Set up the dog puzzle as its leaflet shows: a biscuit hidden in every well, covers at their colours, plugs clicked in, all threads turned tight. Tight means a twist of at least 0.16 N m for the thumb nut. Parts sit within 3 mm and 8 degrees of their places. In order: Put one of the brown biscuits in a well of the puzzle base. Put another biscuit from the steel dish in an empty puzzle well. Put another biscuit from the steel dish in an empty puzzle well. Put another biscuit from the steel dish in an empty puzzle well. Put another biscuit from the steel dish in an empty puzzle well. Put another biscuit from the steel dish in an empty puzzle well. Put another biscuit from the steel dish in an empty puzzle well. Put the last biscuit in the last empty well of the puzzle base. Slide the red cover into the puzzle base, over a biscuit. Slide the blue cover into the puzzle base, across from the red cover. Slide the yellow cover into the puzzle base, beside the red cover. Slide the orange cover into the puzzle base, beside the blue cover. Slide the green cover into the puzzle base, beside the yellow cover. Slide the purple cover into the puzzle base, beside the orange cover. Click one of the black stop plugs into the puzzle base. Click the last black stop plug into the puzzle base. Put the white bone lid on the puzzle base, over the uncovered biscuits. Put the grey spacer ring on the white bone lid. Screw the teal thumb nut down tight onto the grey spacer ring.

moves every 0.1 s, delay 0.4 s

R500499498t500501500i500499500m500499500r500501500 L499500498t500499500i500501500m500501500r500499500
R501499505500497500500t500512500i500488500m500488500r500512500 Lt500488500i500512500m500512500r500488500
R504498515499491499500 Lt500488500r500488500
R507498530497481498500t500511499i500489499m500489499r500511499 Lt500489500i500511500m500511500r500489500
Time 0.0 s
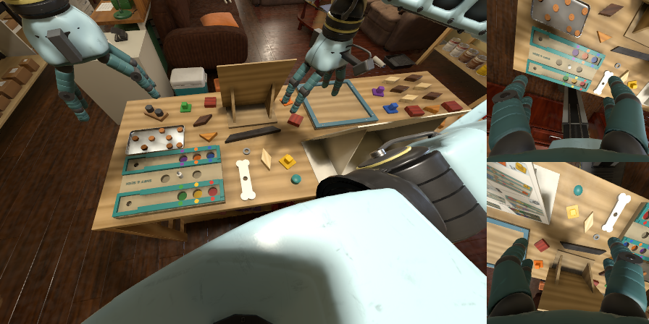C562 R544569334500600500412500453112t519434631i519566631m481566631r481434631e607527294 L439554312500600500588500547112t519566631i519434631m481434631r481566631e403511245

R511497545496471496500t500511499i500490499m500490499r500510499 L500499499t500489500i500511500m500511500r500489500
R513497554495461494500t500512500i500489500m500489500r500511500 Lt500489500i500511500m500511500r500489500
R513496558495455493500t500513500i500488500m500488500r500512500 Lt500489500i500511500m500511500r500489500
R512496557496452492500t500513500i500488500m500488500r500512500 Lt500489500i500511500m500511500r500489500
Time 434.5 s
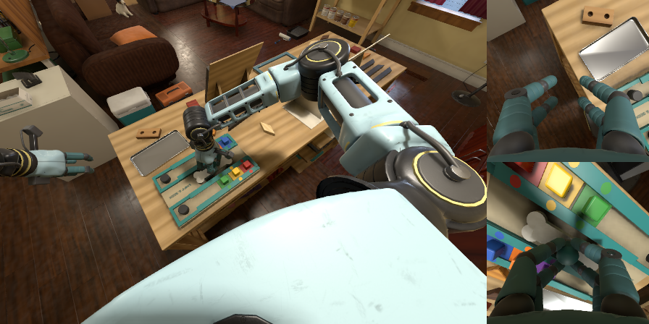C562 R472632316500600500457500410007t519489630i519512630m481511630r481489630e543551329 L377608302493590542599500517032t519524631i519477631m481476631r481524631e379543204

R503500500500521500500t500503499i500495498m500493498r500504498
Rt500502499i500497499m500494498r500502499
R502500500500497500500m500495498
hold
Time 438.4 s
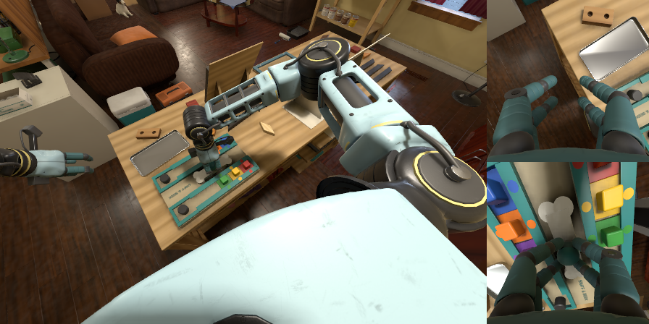C562 R471632316500600500538500408007t519489630i519512630m481514631r481487630e543551329 L377608302493590542599500517032t519524631i519477631m481476631r481524631e379543204

R501499500500512500500t500508496i500486493m500483492r500516493
R501499500500512501500t500509496i500484492m500481491r500517492
R502498500500512501500t500510496i500484492m500480490
R501498500500512500500t499509496i500484492m500479490r500517492
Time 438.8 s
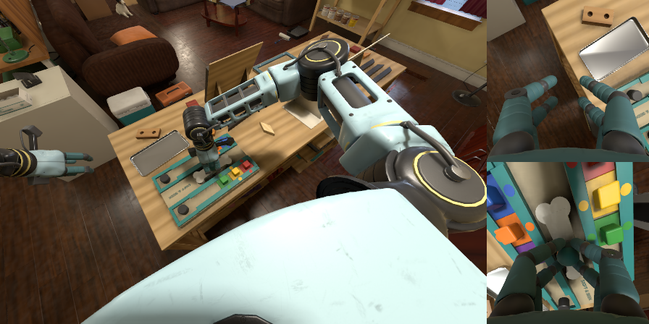C562 R471633316500600500529500404005t519489629i519511630m481513630r481488630e542551329 L377608302493590542599500517032t519524631i519477631m481476631r481524631e379543204

R501498500500511500500t499508496m500480490r500517491
R501498500500509500500t499505497i500487493m500482491r500515492
R501498500500506500500i500488494m500483492r500514493
R501498500500505500500
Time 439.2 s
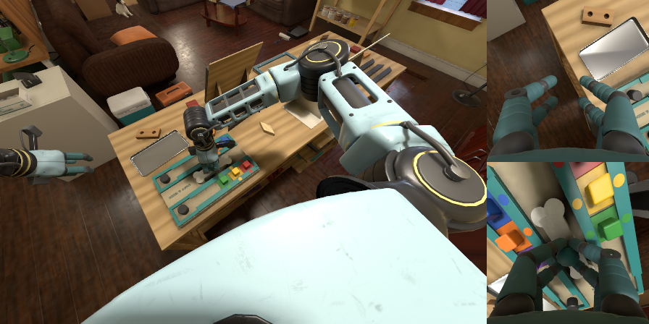C562 R471633316500600500517500401000t519492628i519509629m481513630r481489630e543552329 L377608302493590542599500517032t519524631i519477631m481476631r481524631e379543204

R501498500500505500500t499506497i500487493m500482491r500515492
R501499500500499500500
hold
hold
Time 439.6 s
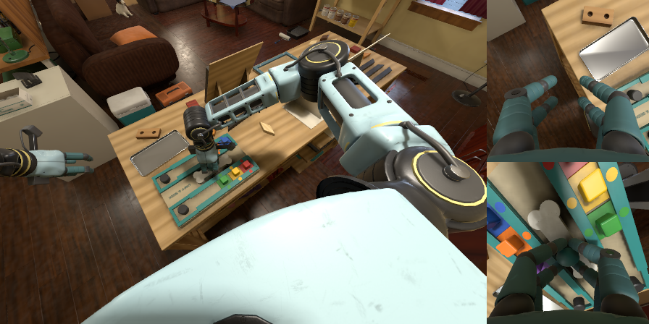C562 R471633316500600500509500400001t519492628i519509629m481513630r481489629e543552329 L377608302493591542599500517032t519524631i519477631m481476631r481524631e379543203

R501499500
hold
Rt499505498i500488494m500483492r500514493
Rt499499500i500496497m500491496r500507497
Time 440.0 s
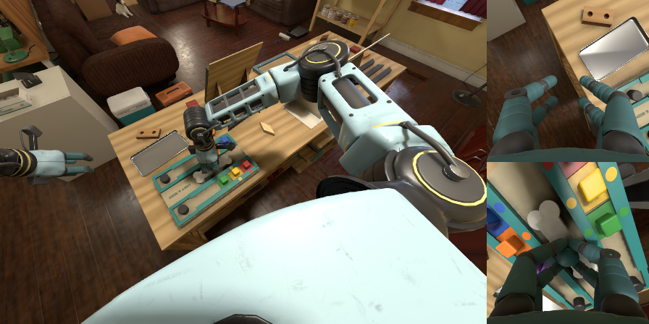C562 R471633316500600499510499400000t519492628i519508629m481513630r481489629e543552329 L377608302493590542599500517032t519524631i519477631m481476631r481524631e379543204

Rt499491502i500507501m500503500r500496500
Rt499488503i500512502m500508501r500491502
Rt499487503i500513503m500508501r500490502
Ri500511502m500507501r500491502
Rt500498501i500504501m500503501r500496501
Rt500501500i500501500r500499500
Ri500499500r500501500
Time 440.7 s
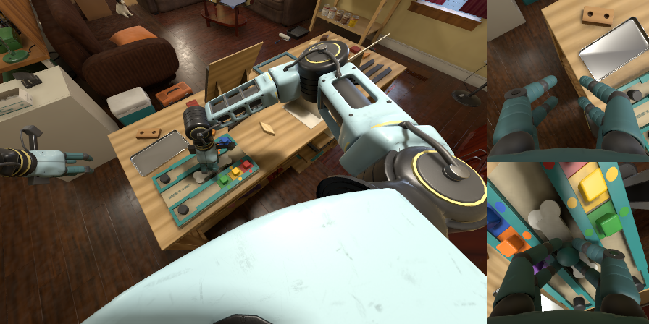C562 R471633316500600499510499400021t518480631i519518630m481519631r481482631e543552329 L377608302493591542599500517032t519524631i519477631m481476631r481524631e379543204

R502500499m500499500
Ri500499500
Ri500499500
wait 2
R501497499t500491500i500509500m500509500r500491500
R501493499
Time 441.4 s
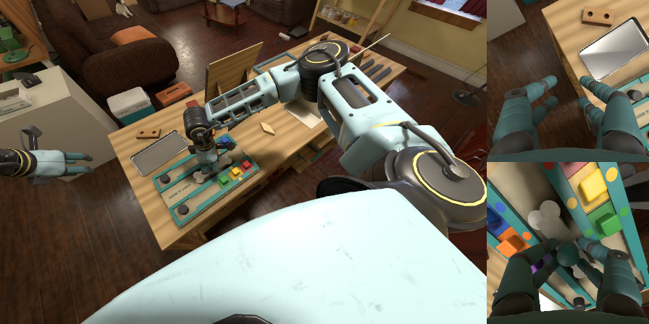C562 R472633316500600499510499400026t518479631i519521631m481521631r481479631e543552329 L377608302493591542599500517032t519524631i519477631m481476631r481524631e379543203

R502485500
R507476500
R522469501
R540464501
R558466502500500500500
R569469502
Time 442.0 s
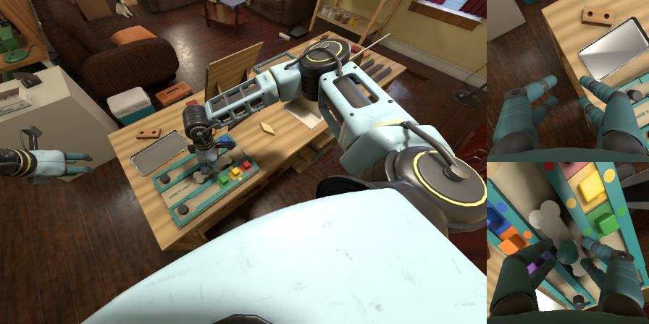C562 R472630316500600500510500400043t518470631i519529631m481529631r481471631e544550329 L377608302493591542599500517032t519524631i519477631m481476631r481524631e379543203

R574472503
R574474503500500499500
R568477502
R559481501
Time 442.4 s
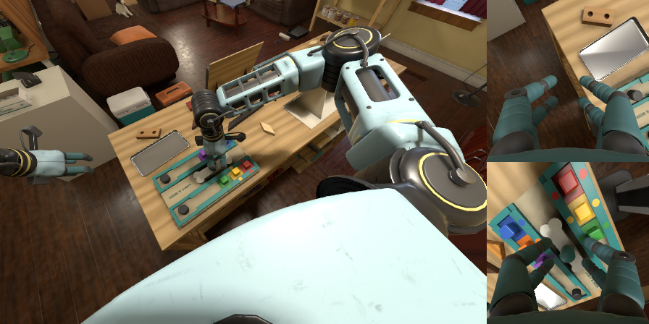C562 R485619317499600500510500400044t518470631i519530631m481530631r481470631e562544329 L377608302493590542599500517032t519524631i519477631m481476631r481524631e379543203

R546485500
R534489500
R520494500
hold
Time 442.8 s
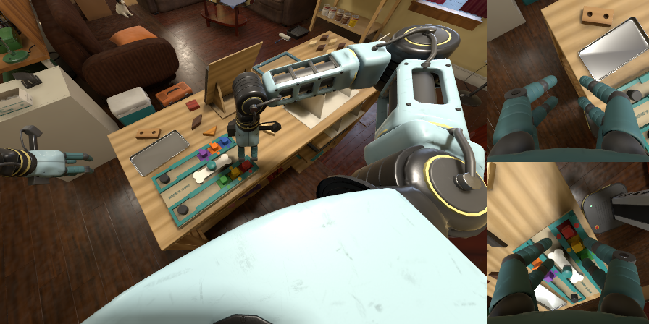C562 R508610318498600500510501400044t518470631i519530631m481530631r481470631e587543320 L377608302493590542599500517032t519524631i519477631m481476631r481524631e378543203

hold
hold
hold
hold
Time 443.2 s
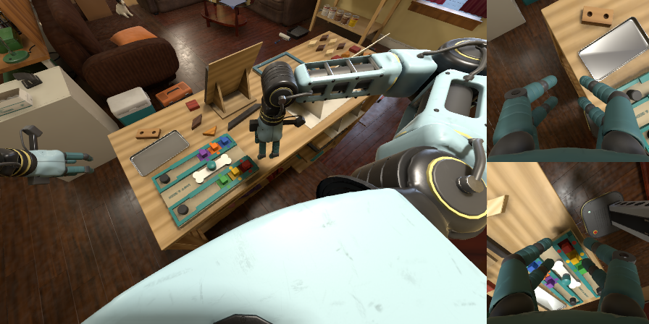C562 R518607319499600500510500400044t518470631i519530631m481530631r481470631e595544314 L377608302493590542599500517032t519524631i519477631m481476631r481524631e378543204

R492502499500495500500t500505500i500495500m500494500r500506500e489494508
R481506498500488500500
R467510498500477500500t500505500i500495500m500494500r500506500
R457514498500467500500t500503499i500496499m500495499r500504499
